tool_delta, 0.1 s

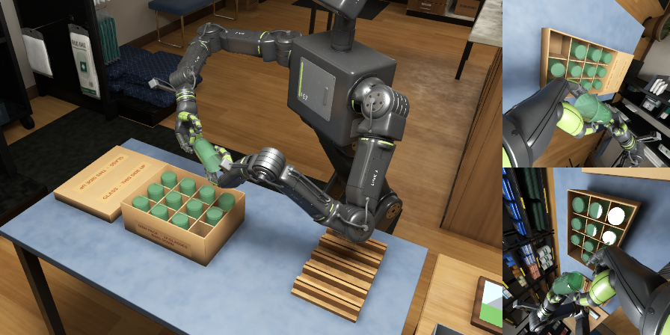R -142 714 1098, 49 0 -87, -30 94 -17, 43, tips 15 7 124, 15 86 125, 7 44 75, -10 40 66, -22 39 60. L -78 714 992, -50 1 86, 29 -94 18, 47, tips 16 -15 124, 24 -78 125, 6 -76 125, -10 -43 56, -22 -42 51. Base. Camera 981, 2 60 80, 100 -3 0

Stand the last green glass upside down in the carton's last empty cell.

R499499505t500500500i500500500m500500499r500500500l500500500 L500500500500500500486t502474494i498515498m500512497r500500500l500500500 B500500500
